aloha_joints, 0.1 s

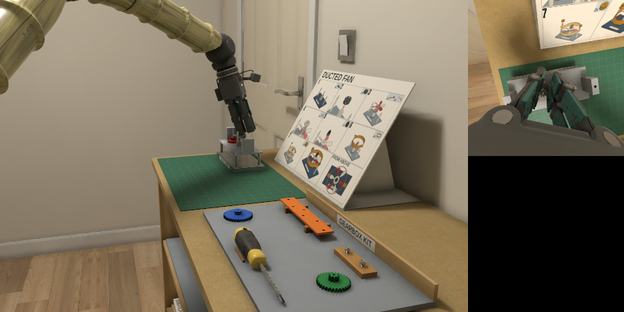R joints 133 -12 -14 69 2 -58 -112, 946 -253 105, 11 -29 -95, -93 -36 0, 15. Torso joints 483. Base. Camera -169 -917 360, 82 52 -25, 53 -85 -1
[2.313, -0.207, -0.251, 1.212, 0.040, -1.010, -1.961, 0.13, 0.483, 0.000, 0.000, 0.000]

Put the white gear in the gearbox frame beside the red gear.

[2.306, -0.207, -0.249, 1.220, 0.037, -0.996, -1.958, 0.08, 0.483, 0.000, 0.000, 0.000]
